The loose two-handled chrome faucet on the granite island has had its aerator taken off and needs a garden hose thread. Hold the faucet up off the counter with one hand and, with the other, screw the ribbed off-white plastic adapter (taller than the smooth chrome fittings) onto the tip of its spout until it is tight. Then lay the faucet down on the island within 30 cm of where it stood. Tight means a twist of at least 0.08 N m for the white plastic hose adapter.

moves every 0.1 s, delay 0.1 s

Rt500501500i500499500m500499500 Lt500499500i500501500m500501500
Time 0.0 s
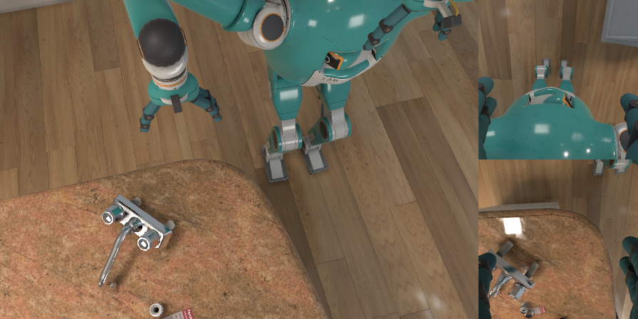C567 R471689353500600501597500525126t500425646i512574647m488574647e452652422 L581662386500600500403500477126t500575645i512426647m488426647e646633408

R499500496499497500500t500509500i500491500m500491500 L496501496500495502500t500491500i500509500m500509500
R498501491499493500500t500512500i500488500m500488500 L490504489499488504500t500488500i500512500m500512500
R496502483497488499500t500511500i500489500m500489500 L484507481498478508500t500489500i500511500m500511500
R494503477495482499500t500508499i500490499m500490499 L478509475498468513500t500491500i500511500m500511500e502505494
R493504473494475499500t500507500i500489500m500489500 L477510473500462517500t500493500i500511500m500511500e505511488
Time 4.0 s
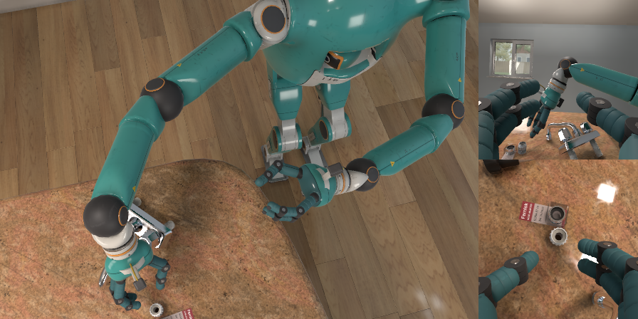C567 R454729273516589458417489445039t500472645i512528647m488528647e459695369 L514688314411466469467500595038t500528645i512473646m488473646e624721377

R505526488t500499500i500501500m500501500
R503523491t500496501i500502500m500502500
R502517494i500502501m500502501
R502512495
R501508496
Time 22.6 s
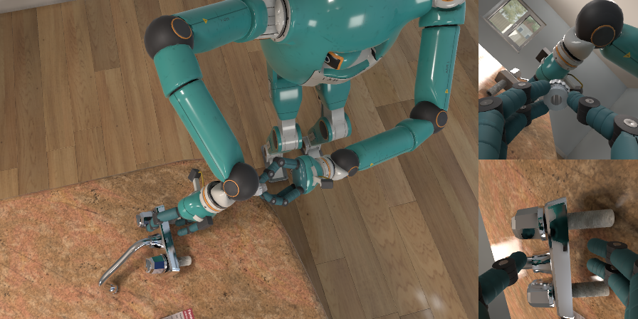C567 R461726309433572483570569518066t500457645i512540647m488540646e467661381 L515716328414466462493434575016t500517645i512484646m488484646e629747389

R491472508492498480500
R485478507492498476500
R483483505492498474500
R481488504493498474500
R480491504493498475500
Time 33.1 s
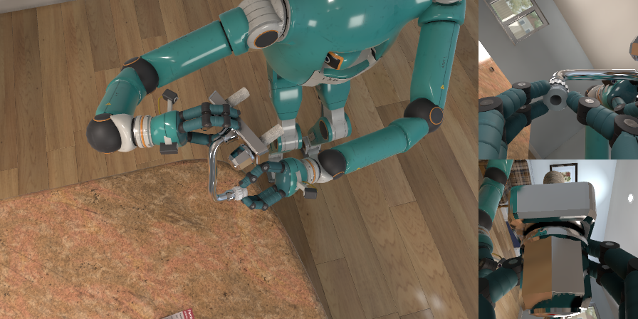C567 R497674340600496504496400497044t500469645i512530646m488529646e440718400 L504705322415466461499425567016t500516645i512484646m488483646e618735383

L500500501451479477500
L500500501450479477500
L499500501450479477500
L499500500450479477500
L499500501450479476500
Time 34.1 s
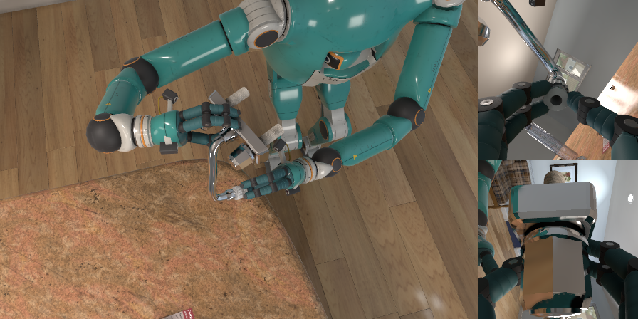C567 R497674341600496504496400497044t500469645i512530646m488529646e440718400 L504706322417464458457590508016t500517645i512484646m488484646e612744389

L500499501450479477500
L500499500450479477500
L500499500450479477500
L499499501451480477500
L500499501450479477500
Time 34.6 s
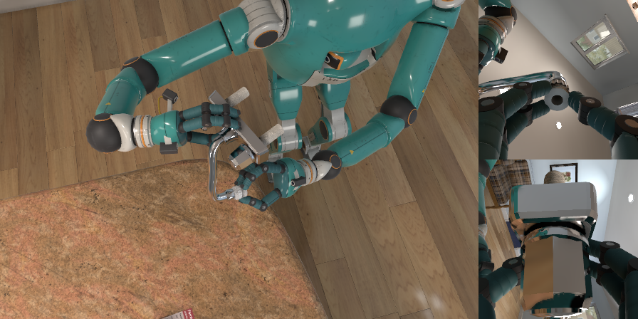C567 R497674341600496504496400497043t500469645i512530646m488529646e439718400 L504706322417462459511561421016t500518645i512485646m488485646e608747393

L500499501450479477500e489506509
L500499501450479477500
L500498501450479477500
L500498501450479477500
L500499501451479477500e499499500
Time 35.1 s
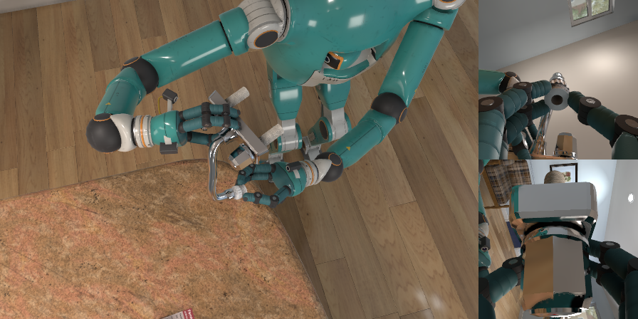C567 R497674341600496504496400497043t500469645i512530646m488529646e439718400 L504706322416462461552463423016t500517645i512485646m488485646e603750397

L500499501450479477500
L500499501450479477500e502499498
L499499501451480477500
L500499501450479477500e503499497
L500499501449479477500
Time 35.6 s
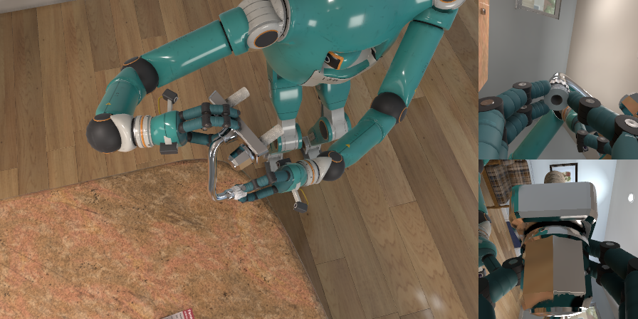C567 R497674340600496504496400496044t500469645i512530646m488529646e439718400 L504706322415465462534407511016t500517645i512485646m488484646e603749396

L500499501449479477500e502500499
L499500501453481478500
L500500501472488486500
L500499501490496496500
hold
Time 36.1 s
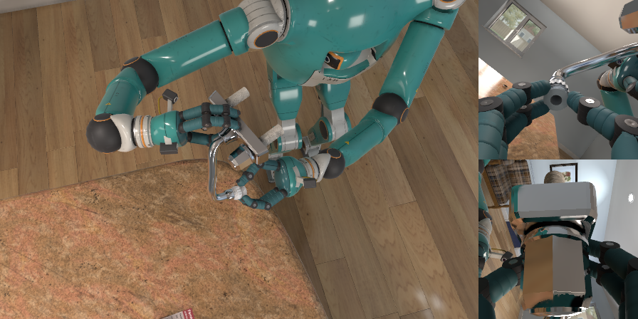C567 R497674340600496504496400497044t500469645i512530646m488529646e439718400 L504706322415466460485443581016t500517645i512484646m488484646e604749396

hold
Lt500492497i500507498m500506498
Lt500497499i500502499m500502499
Lt500501500i500499500m500499500
Lt500502500i500498500m500498500
Lt500504500i500497500m500497500
Lt500505500i500496500m500497500
Lt500506500i500494500m500494500
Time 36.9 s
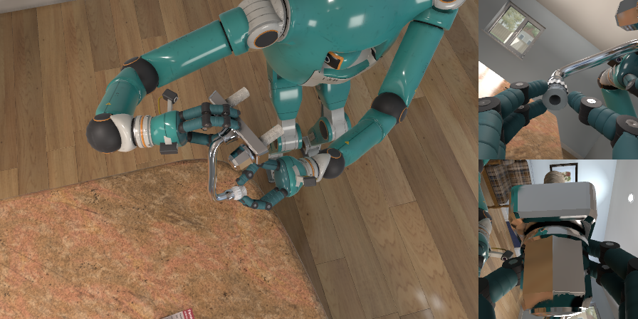C567 R497674340600496503496400497044t500469645i512530646m488529646e439718400 L504705323415466460485444582021t500519645i512481646m488481646e603750396

Lt500505500i500493500m500494500
Li500496500m500496500
hold
L500501500504501501500t500501500
L500501500521507509500
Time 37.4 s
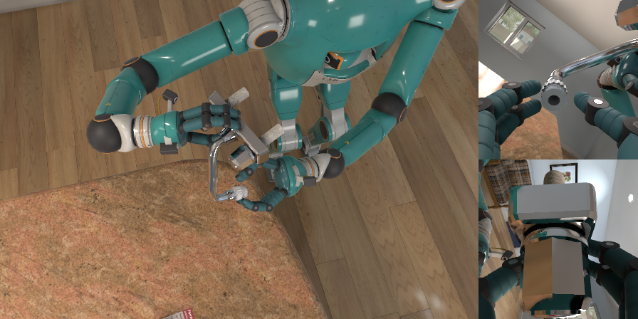C567 R497674340600496504496400497044t500469645i512530646m488529646e440718400 L504705323415466460485444582034t500525645i512475646m488475646e603749396

L501499500538514518500
L501499500546518522500
L501500500548519523500
L501501500548519523500
L501500500548519522500
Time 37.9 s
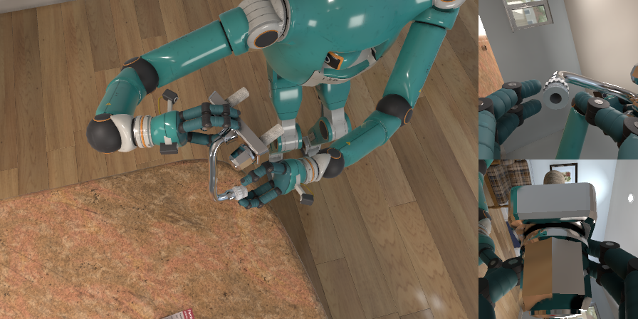C567 R497674340600496504496400497044t500469645i512530646m488529646e440718400 L504705323415465460525407528034t500526645i512475646m488475646e607748394

L501499500548519522500
L501500500548519523500
L500500500547519523500
L500500500547519523500
L501500500547519523500
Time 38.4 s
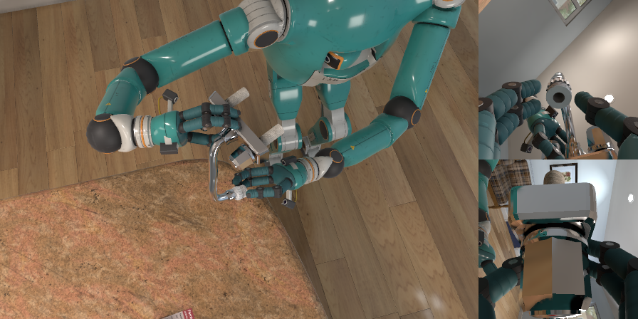C567 R497674340600496504496400497044t500469645i512530646m488529646e440718400 L504705322416464459554444438034t500526645i512475646m488475646e610746391

L501500500547520523500
L500500501547520523500
L500500500544518521500
L501500500527511513500
L501500500509504505500
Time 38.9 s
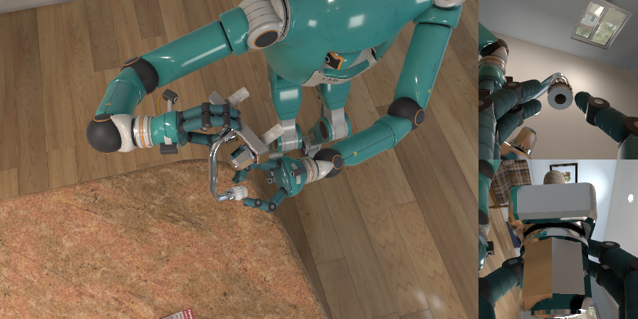C567 R497674340600496504496400497044t500469645i512530646m488529646e440718400 L504706322417464458528537411034t500526645i512475646m488475646e612744389

hold
hold
L500500501519508509500
L500500501540517519500
L500500500547520523500
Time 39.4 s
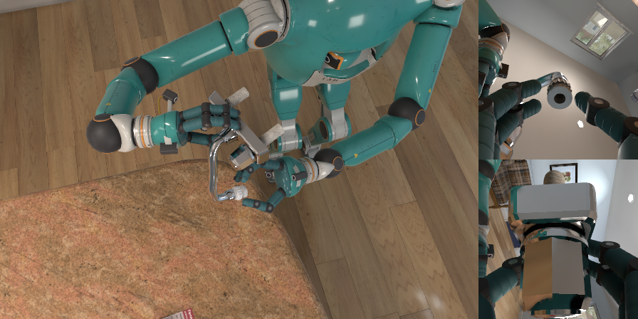C567 R497674340600496504496400497044t500469645i512530646m488529646e440718400 L505706323417463458516556419034t500526645i512475646m488475646e613744389

L500500500547520523500
L500500500546520523500
L500500500546520523500
L501500500547521523500
L501500500547521523500
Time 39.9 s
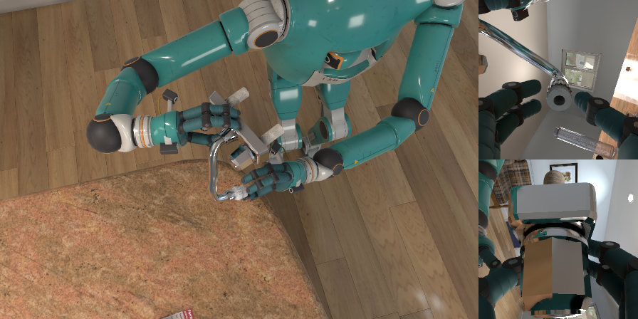C567 R497674340600496504496400497044t500469645i512530646m488529646e440718400 L504706322417463458461592497034t500526645i512475646m488475646e614742388

L500499500547520523500
L500499500547520522500
L500499500547521523500
L500500500547520523500
L500500500547520523500
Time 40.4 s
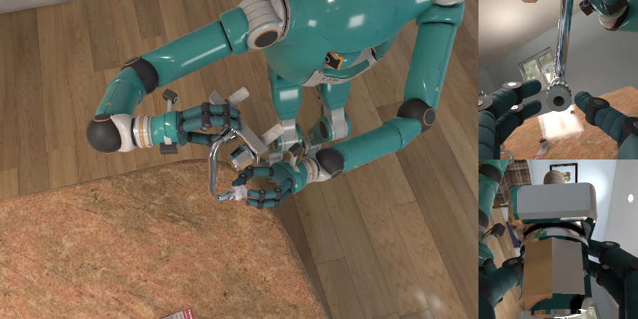C567 R497674340600496504496400497044t500469645i512530646m488529646e439718400 L505706323417463459447532579034t500526645i512475646m488475646e617739385

L501500501546520523500
L501500500547520523500
L500499500544519521500
L500499500527512513500
hold
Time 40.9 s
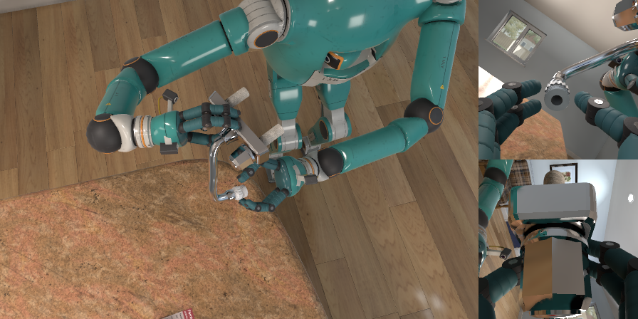C567 R497674340600496504496400497044t500469645i512530646m488529646e440718400 L504706323417463458487440579034t500526645i512475646m488475646e619734382

hold
L500500500500500500500
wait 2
L499500501t500497500i500504500m500503500
Lm500504500
Li500504500
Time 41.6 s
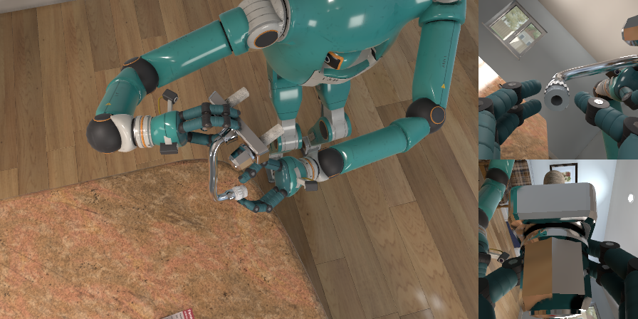C567 R497674340600496504496400497044t500469645i512530646m488529646e440718400 L504706323417463458492433574033t500525645i512475646m488475646e619733382

Lt500497500i500504500m500504500
Lt500497500i500504500m500504500
Lt500497500i500504500m500504500
Lt500497500i500504500m500504500
L500500501496499498500t500497500i500504500m500504500
L500500501480491490500t500497501i500504500m500504500
L499500500462484482500t500501501i500501500m500501500
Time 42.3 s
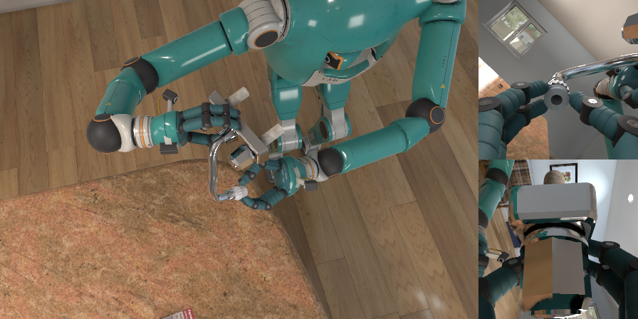C567 R497674340600496504496400497044t500469645i512530646m488529646e440718400 L504706323417463459491435576020t500519645i512483646m488482646e619733382

L499500500454480478500t500492497i500507497m500506497
L500499500453480477500t500483492i500514494m500512495
L500500501453480477500t500476488i500519492m500517493
L500500501453480478500t500478489
L500500501453480478500t500478489m500517493
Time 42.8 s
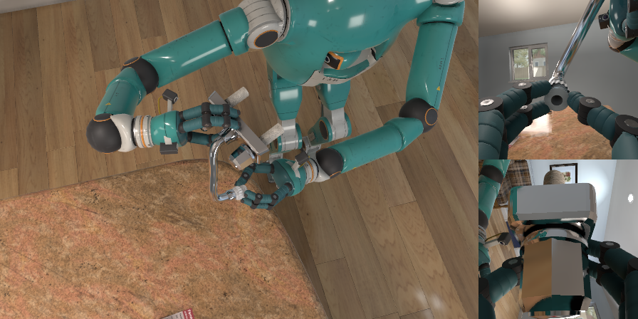C567 R497674340600496504496400497044t500469645i512530646m488529646e440718400 L504706323417464459450519584015t500517644i512485646m488485645e617738385

L500500501453479477500
L500499500453479477500i500518493
L500499501453480477500
L500499501452480477500
L500499501453480477500
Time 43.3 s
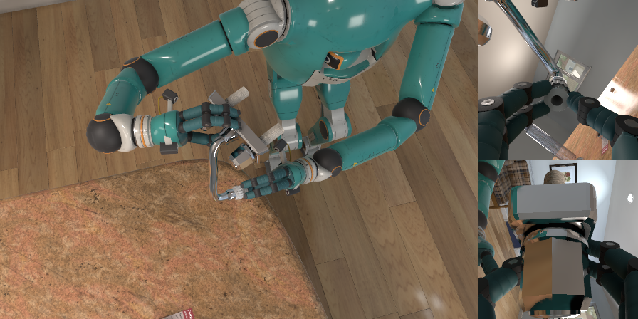C567 R497674341600496504496400497044t500469645i512530646m488529646e439718400 L504706322417463458456589510014t500517644i512485646m488485645e614742387

L500499501453480477500
L500499501453480477500
L500499501453480477500
L499499501453480477500
L499499501453480477500
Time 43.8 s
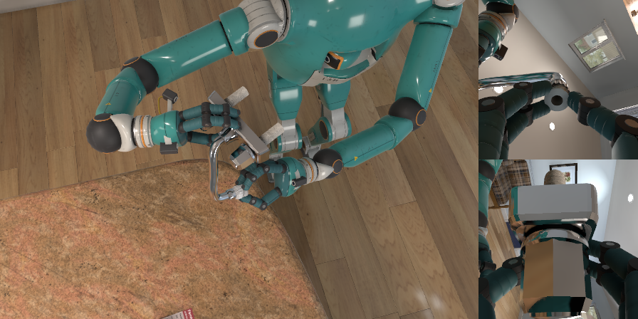C567 R497674341600496504496400496044t500469645i512530646m488529646e439718400 L504706322417463458508566426014t500517644i512485646m488485645e613744389

L500499502453480477500
L500499502453480477500
L499499501453480478500
L499499501452480478500
L499499502453480477500
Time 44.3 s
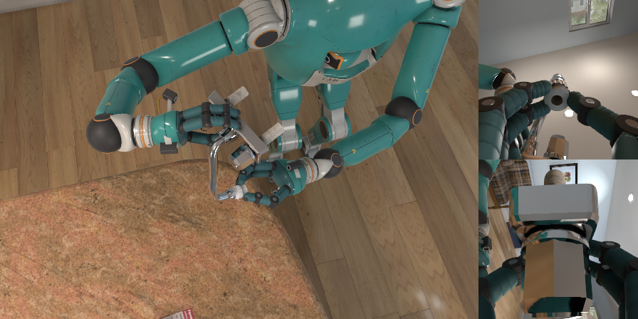C567 R497674341600496504496400496044t500469645i512530646m488529646e439717400 L504706322417463459552474418014t500517644i512485646m488486645e610746391

L499499502453480477500
L500499501453480478500
L499500502453480478500
L499500502453480478500
L500500501452480478500e491505508
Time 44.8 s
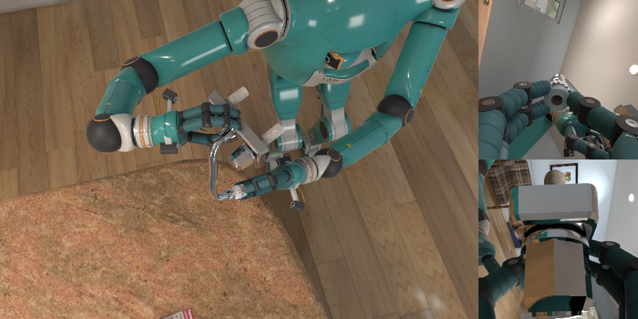C567 R497674341600496504496400496044t500469645i512530646m488529646e439717400 L504706323417464459542409496014t500517644i512485646m488485645e606749394

L500500501452480478500
L500500501453480478500
L499500501456481479500e495503505
L500500501472488487500
hold
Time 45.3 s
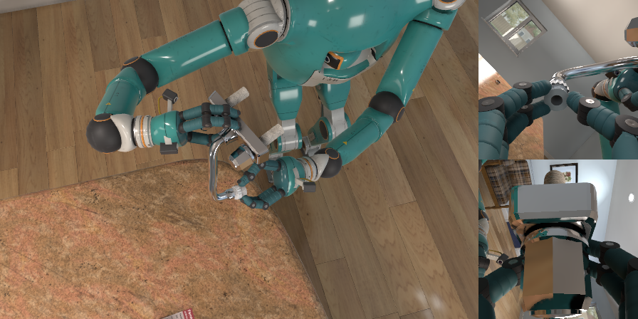C567 R497674341600496504496400496044t500469645i512530646m488529646e439718400 L504706322417463458490436577014t500516644i512485646m488486645e602751398

Li500520491m500515494
hold
L500500501498499499500
L500500501489495494500
L500500501481493491500
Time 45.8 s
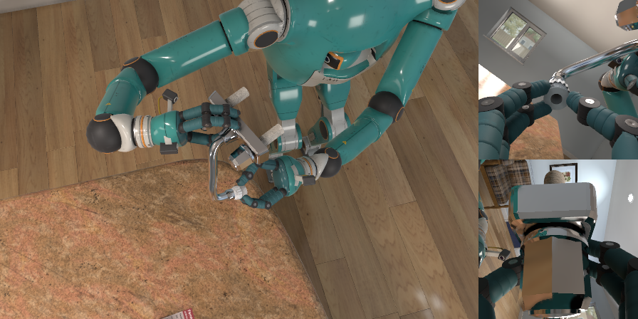C567 R497674340600496504496400497044t500469645i512530646m488529646e439718400 L504706323417463458482447583014t500516644i512484646m488487645e602751398

L500499501486495494500i500521491m500513495
L500499501495498498500
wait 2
Lt500489496i500512496m500506498
L501500501t500501500i500501500m500501500
Lt500502500i500499500m500499500
